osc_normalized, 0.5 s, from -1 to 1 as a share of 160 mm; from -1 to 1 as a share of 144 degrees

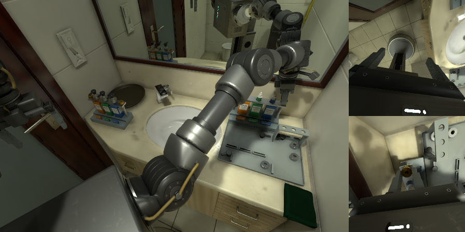R 142 -919 161, -17 -12 -98, -56 83 0, 27. L 386 -23 343, 0 0 -100, 0 -100 0, 110. Base. Camera -101 -212 690, 62 -33 -71, -54 -84 -9

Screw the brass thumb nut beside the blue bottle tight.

[0.006, 0.003, 0.014, 0.003, -0.001, 0.005, 0.33, 0.000, 0.000, 0.000, 0.000, 0.000, 0.000, -1.00, 0.000, 0.000, 0.000]
